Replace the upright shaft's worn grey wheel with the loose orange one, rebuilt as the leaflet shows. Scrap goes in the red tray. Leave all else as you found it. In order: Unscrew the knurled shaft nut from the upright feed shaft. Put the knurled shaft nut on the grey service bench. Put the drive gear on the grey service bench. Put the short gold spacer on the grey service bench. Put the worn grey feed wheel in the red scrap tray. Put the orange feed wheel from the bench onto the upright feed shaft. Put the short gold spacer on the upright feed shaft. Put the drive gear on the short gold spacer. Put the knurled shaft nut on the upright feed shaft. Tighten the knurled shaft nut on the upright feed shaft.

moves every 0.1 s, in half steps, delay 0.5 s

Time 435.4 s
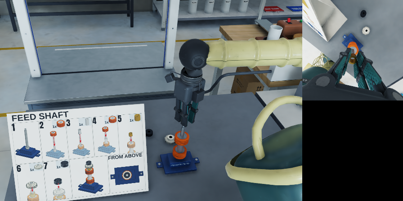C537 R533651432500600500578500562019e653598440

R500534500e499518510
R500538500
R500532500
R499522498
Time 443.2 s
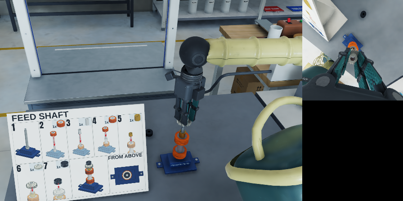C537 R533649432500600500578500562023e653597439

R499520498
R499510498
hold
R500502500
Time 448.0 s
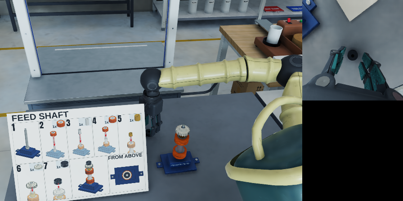C537 R506700470500600500424500565050e624622462

R500500500
hold
hold
R499500498500500500470
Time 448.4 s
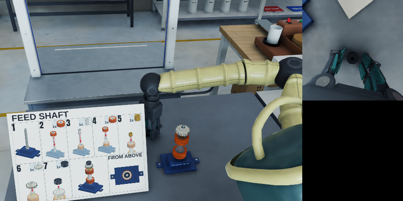C537 R506703470500600500424500565050e624624462

hold
hold
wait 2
R500498500
hold
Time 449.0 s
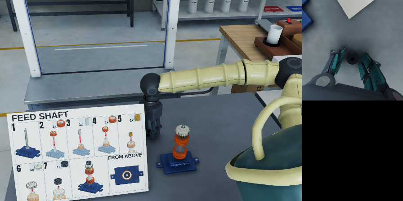C537 R506704470500600500424500565046e624624462

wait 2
R499482498
R501462497500498500500
R505436489500490500500
R511420481499478498500e517478489
R520422472501458497500e524486489
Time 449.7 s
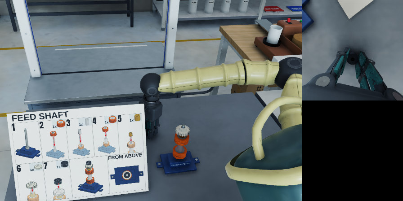C537 R506704470500600500424500565028e624624462

R524434465502442499500e528490488
R527440461500434500500e531492489
R529440457499432498500e531492489
R531442456499430498500e528492488
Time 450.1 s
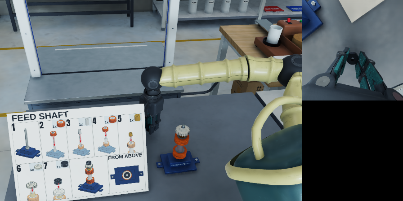C537 R506694469499600500421499561028e625620461

R529442457499430498500e527494490
R529442457499432498500e525496491
R529440457499432498500e525496491
R531440456499432498500e522496490
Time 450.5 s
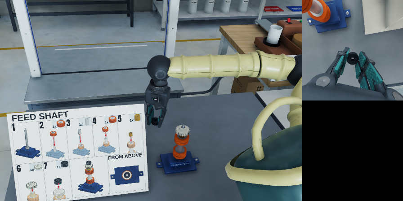C537 R512679461499600501402499522028e632618458

R531444456499430498500
R531452453499430498500
R534458451499432498500
R537470447499434498500
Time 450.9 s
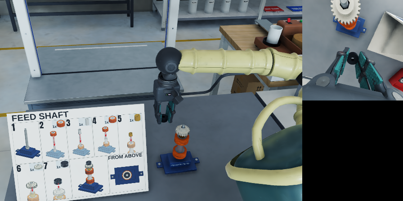C537 R518667452500600501404500471028e638617456

R535478448499436498500e521512496
R527488458499450498500
R518496473499468498500
R509500484499484498500
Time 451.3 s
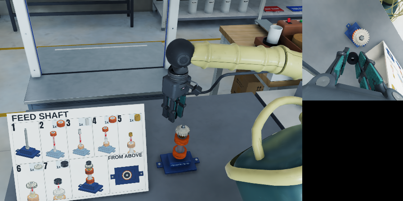C537 R526654441500600500436500424028e645616453

hold
R499498498500500500500
hold
R500500500
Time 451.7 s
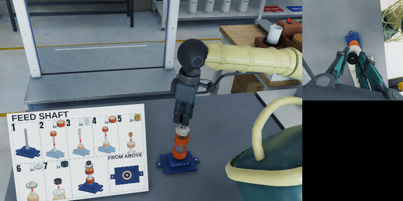C537 R532651433500600500466500406028e648617452

R498508501
R497516499
R499518498
R499516498
R500514500
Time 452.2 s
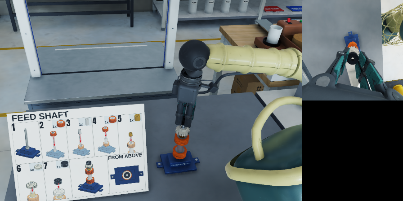C537 R533651432500600500470500405028e649617452

R500512500
hold
hold
R500506500500508500500
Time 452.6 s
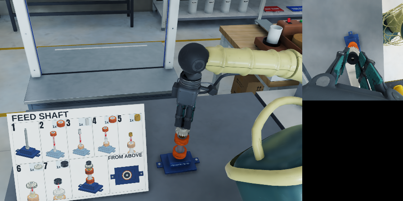C537 R533654432500600500470500405028e649618452

R500506500500522500500
R500506500500554500500
R500506500500586500500e504492495
R500506500500602500500
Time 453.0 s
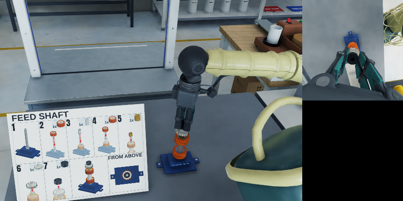C537 R533656432500600500470500405028e650619452

R500506500500606500500
R499506498500606500500e504484492
R499506498500606500500
R499506498500606500500
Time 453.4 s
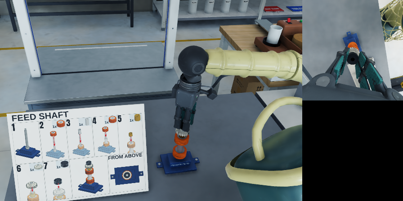C537 R533656432500600500451500413028e650618451

R499504498500606500500e503484491
R499504498500606500500
R499504498500606500500e503484491
R497504499501606502500
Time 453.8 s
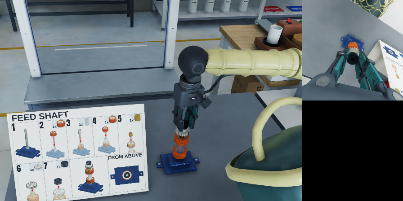C537 R533656432500600500404500471028e651614450

R497504499501606502500
R497504499500606500500e502478489
R497504499500606500500
R497504499501606502500e504480488
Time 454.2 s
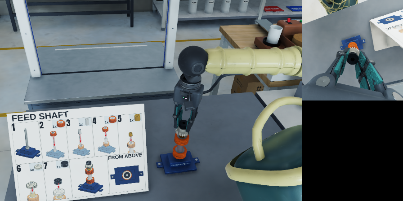C537 R533656432500600500412500548028e652610447

R497504499501606502500
R497504499498604501500
R497504499500604500500e503476486
R497504499500606500500
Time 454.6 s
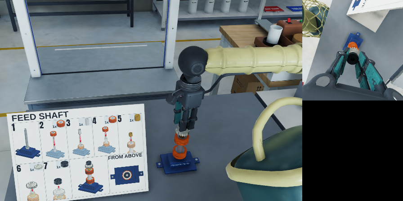C537 R533656432500600500472500596028e652606445

R498504501498606501500e502474482
R498504501501606502500
R498504501501608502500e500470478
R498504501500610500500
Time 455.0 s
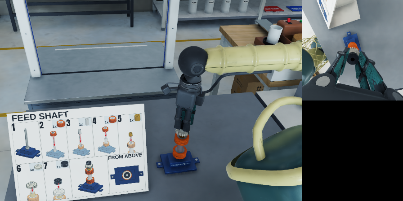C537 R533656432500600500548500588028e653600441

R498504501498612501500e498464475
R497504499501612502500e498464472
R497504499501612502500
R498502501501602502500e495460467
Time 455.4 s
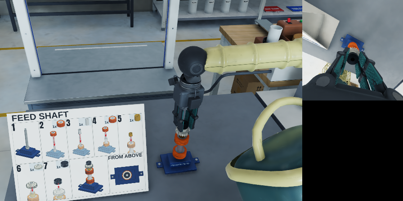C537 R533656432500600500596500528028e653594437

R498502501500564500500
R498502501500524500500
hold
hold
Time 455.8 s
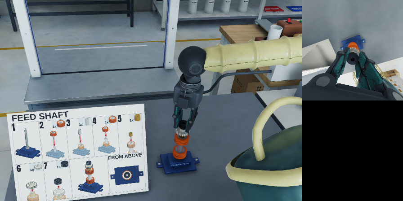C537 R533656432500600500580500439028e652583430

R498502501500492500515
R498502501500478500500
R497502499500442500500e504526521
R499500498500408500500
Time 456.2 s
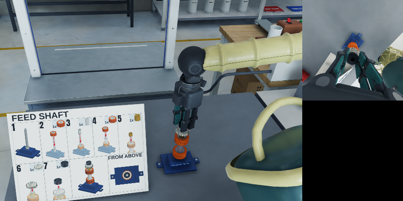C537 R533656432500600500550500414028e652580427

R500500500500394500500e509546535
R500500500500390500500
R499500498500390500500e503540529
R499498498502390499500
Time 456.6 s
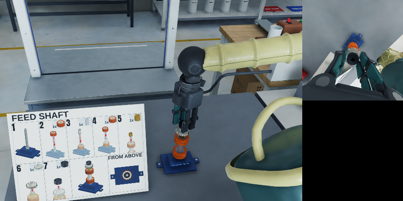C537 R533656432500600500561500421044e652583429

R500500500502392499500e501536523
R499500498500396500500
R500500500500396500500e499532520
R500498500500396500500
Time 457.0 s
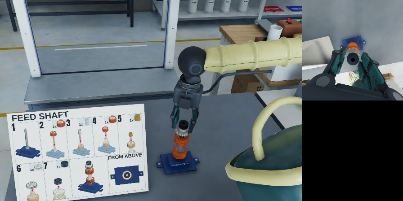C537 R533656432500600500599500488043e653592436

R499500498499396498500e498528518
R499500498500396500500
R500500500500396500500e496526515
R500498500502394499500
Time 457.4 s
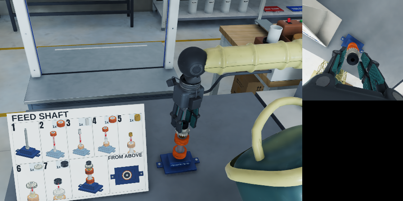C537 R533656432500600500583500555043e653597439

R499500498502394499500e496524515
R499500498500396500500
R499500498500396500500
R500500500500396500500e494522513
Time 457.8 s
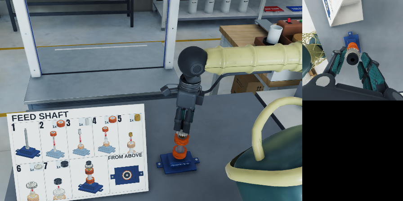C537 R533656432500600500510500599043e653604444

R499500498502396499500
R500500500502396499500
R499500498500396500500e495522511
R499498498499396498500
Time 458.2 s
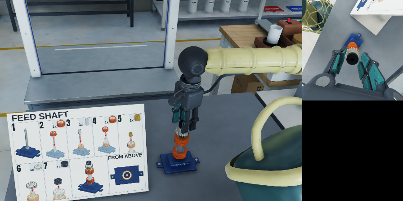C537 R533656432500600500436500577043e652609446

R500500500499396498500
R499500498500396500500e495520511
R499498498500396500500
R500500500500396500500
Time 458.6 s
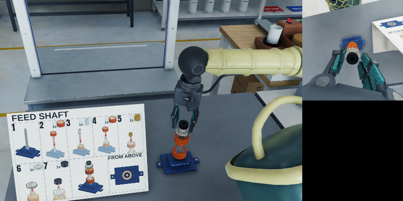C537 R533656432500600501402500519043e651612448

R500500500500402500500e496518508
R499500498500438500500
hold
hold
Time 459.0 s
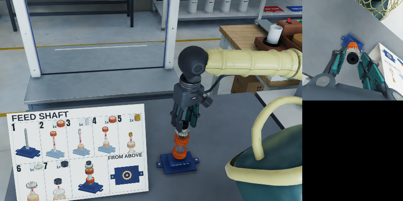C537 R533656432500600500417500444043e650616451

hold
R500498500502508499477
R500500500500522500500
R499500498500554500500
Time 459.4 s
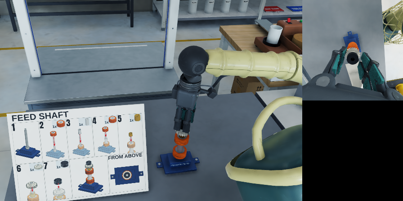C537 R533656432500600500469500405043e650620452

R500500500500586500500e503488493
R500500500500602500500
R500500500501604502500
R499500498500604500500e504484492
